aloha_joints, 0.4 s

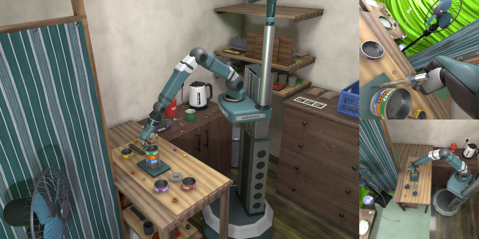R joints -21 44 95 5 -21, 648 223 197, 8 -20 -98, 80 60 -5, 2, tips 15 36 124, 16 61 125, 7 45 63. Torso joints 792. Base. Camera 659 1692 1116, -13 -88 -46, -98 17 -5
[-0.360, 0.769, 1.659, 0.091, -0.363, 0.02, 0.015, 0.036, 0.124, 0.016, 0.061, 0.125, 0.007, 0.045, 0.063, 0.792, 0.000, 0.000, 0.000]

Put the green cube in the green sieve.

[-0.314, 0.726, 1.813, -0.009, -0.390, 0.00, 0.017, 0.051, 0.119, 0.018, 0.047, 0.121, 0.007, 0.045, 0.063, 0.792, 0.000, 0.000, 0.000]
